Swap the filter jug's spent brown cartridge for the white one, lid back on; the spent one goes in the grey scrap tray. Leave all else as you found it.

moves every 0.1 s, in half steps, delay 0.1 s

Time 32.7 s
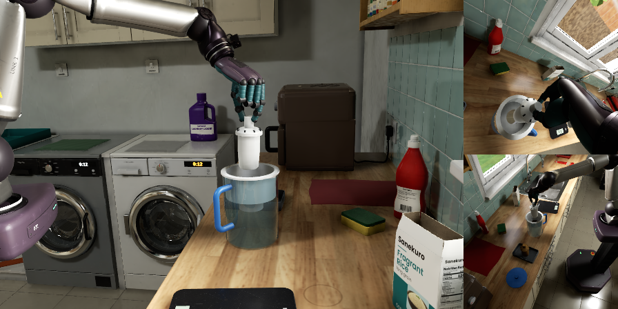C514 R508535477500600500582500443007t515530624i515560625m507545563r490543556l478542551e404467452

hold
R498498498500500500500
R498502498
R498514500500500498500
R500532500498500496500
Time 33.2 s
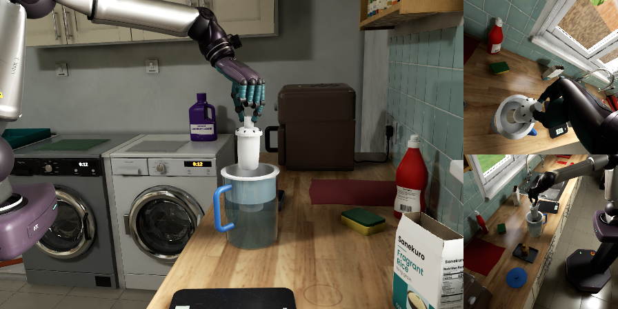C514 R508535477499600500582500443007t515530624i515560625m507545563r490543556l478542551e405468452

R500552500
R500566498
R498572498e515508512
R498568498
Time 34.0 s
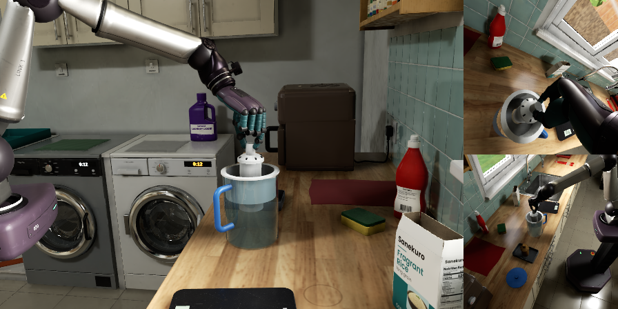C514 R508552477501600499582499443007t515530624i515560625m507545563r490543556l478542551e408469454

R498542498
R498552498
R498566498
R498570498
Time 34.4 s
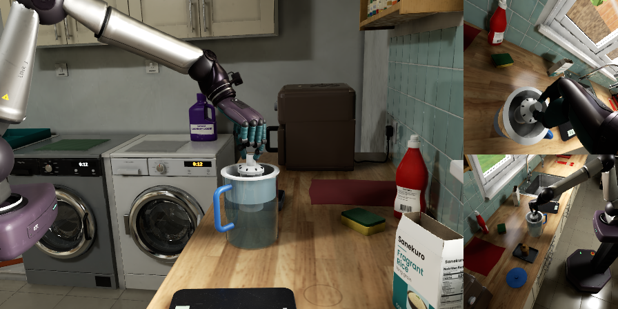C514 R508558477501600499582499443007t515530624i515560625m507545563r490543556l478542551e411471454

R498566498
R496556498
R498542498
R496532498
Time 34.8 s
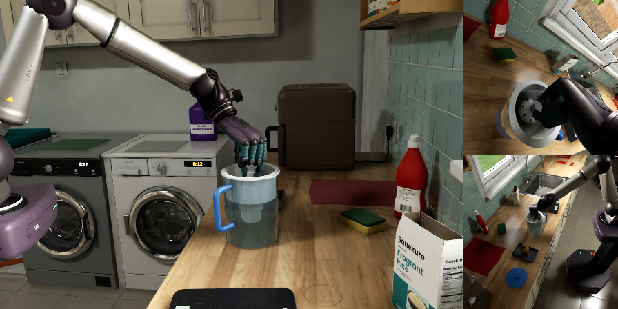C514 R508569477501600499582499443007t515530624i515560625m507545563r490543556l478542551e415473456

R498520498
hold
hold
hold
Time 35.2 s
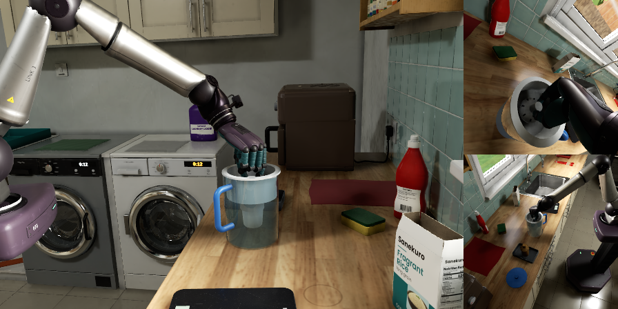C514 R508572477502600499582498443007t515530624i516560625m507545563r490543556l478542551e416474456

Rt504524491i504478491
Rt501508498i501492498
Rt500499500i500501500
Rt500497500i500503500
R496510500t500496500i500505500
Rt501487500i500516500m500498503r500498503l501498503
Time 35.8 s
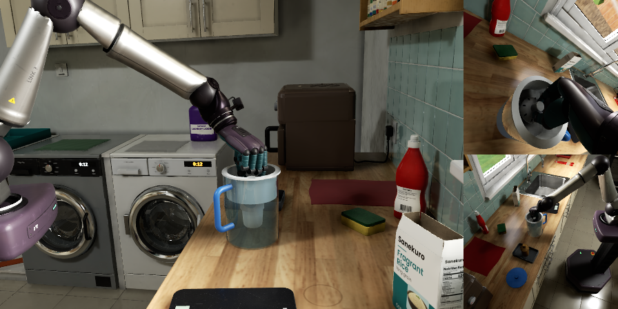C514 R508573477501600499582498443011t514528624i515562625m507545563r490543556l478542551e417474456

Ri500514500m500499503r500499503l500499503
Rt500493500i499509500m499499509r500498506l500499504
R498498498t500499500m499499507r500499503l500499502
Rm500500506l500500502
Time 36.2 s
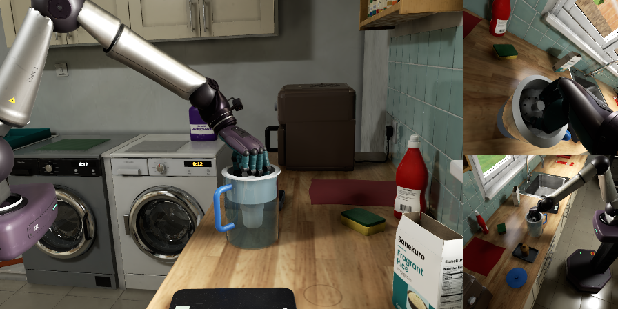C514 R508573477501600499582498443029t515516624i515577625m506543570r490541561l478540555e417474456

R498496498i500499500m500500503r500500502l500500502
R498480498
R498458498r500500502l501500502
R498426500502500498500r500500502
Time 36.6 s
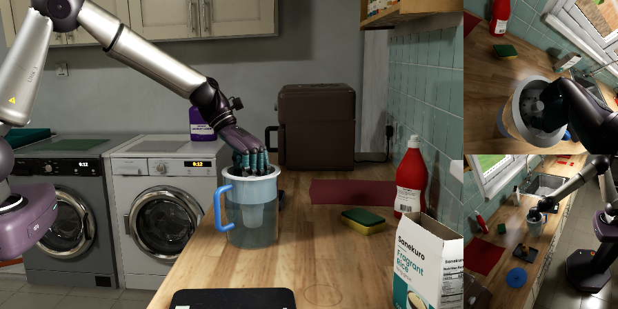C514 R508572477501600499582498443028t515517624i515576626m506543574r490541563l478540557e416474456

R497402506504500496500r500500502
R497396532511502491500l500499501
R497406566518504486500r500499501
R498436602522504484500r500499501e481492524
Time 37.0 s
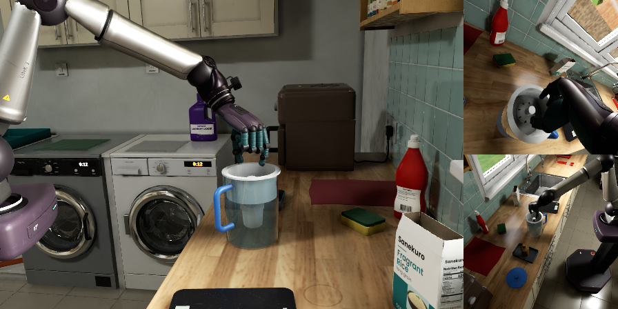C514 R508559480504600502582498442028t515517624i515576626m506543574r490541565l478540559e411471454

R499466627522504484500l501500501
R500496639522504484500
R499514643520504486500
R497524642520504486500
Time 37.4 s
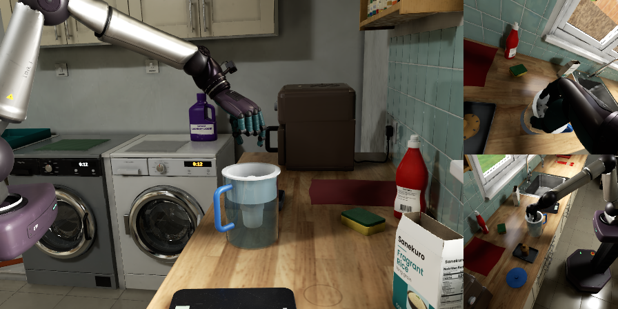C514 R509553499512598513580498440028t515517624i515576626m506543574r490540566l479539560e410471459

R497530642520502486500
R498532640520502486500
R498534640520502486500
R498536640518502486500e528544579
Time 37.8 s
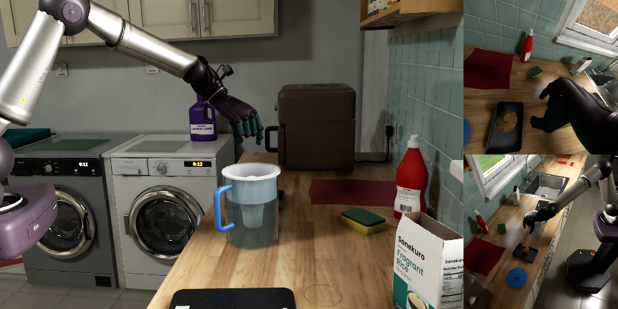C514 R509558521520595522579498439028t515517624i515576626m506543574r490540566l479539560e415475467

R498538640518504486500e525550585
R498540640518504486500e523556589
R498546639520504486500e521562589
R498556633520502486500
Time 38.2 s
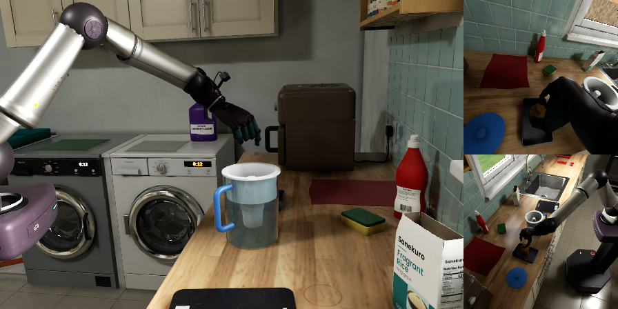C514 R509564544527591530578498437028t515517624i515576626m506543574r490540566l479539560e419482480

R499568627522502484500
R498584616522502484500
R498598602522504482500
R496608578522504484500
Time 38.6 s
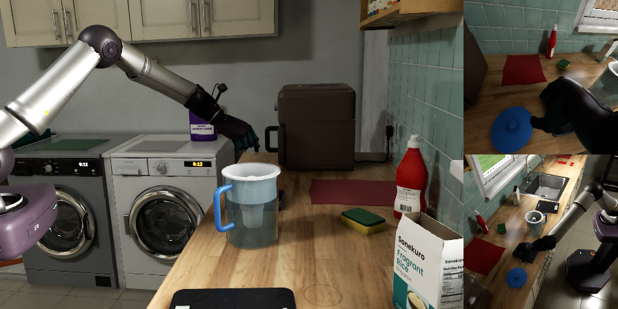C514 R510575564534585539577499436028t515517624i515576626m506543574r490540566l479539560e422493493

R494610556520504486500
R495594532515502488500
R497572514511502491500
R496544504
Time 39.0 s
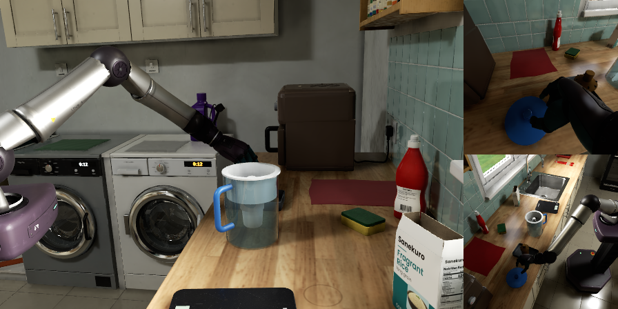C514 R510590573541579547575500434028t515517624i515576626m506543574r490540566l479539560e423504503

hold
hold
R498500498
hold
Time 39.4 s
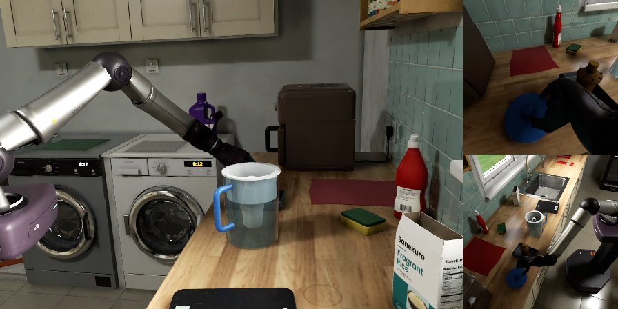C514 R510595574542577548575500434028t515517624i515576626m506543574r490540566l479539560e423507506

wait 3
R498496498
hold
hold
R505510507
R513524513e506536519
R520536520
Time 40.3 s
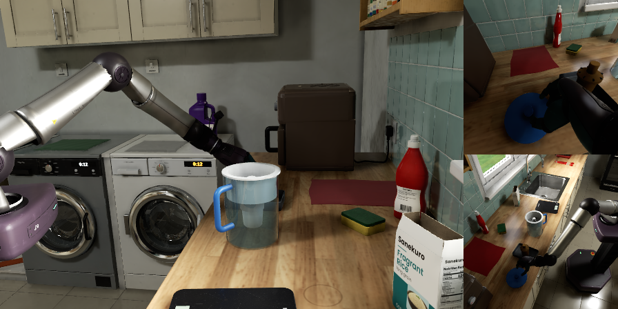C514 R510595574542577548575500434028t515517624i515576626m506543574r490540566l479539560e423508506

R522540524
R520536522
R514530518
R509518511
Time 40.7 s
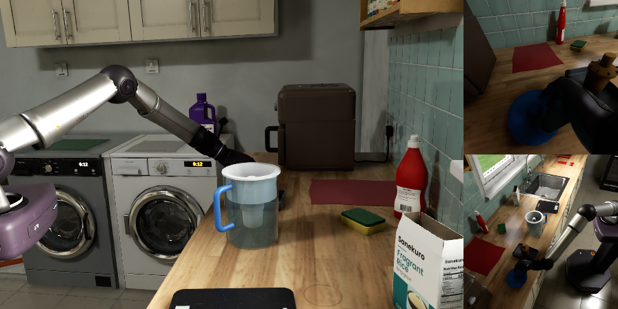C514 R514601578542577548575500434028t515517624i515576626m506543574r490540566l479539560e425516509

hold
hold
hold
hold
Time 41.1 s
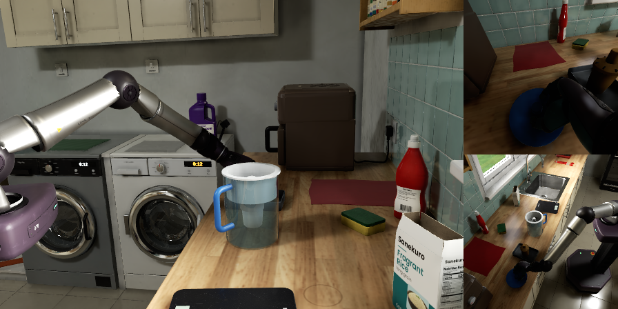C514 R515603579542577548575500434028t515517624i515576626m506543574r490540566l479539560e426519510

Rt500505500i500494500
hold
Rt500505500i500494500
Rt500504500i500494500
Rt500504500i500494500
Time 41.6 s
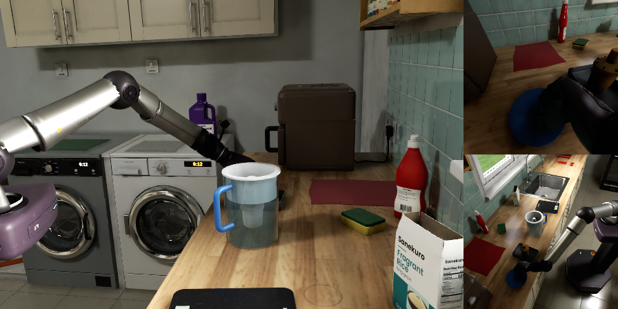C514 R515603579542577548575500434020t515522624i515570626m506543574r490540566l479539560e426519510

Rt500504500i500494500
Rt500504500i501494500
Rt500505500i501494500
Rt500501500i500498500
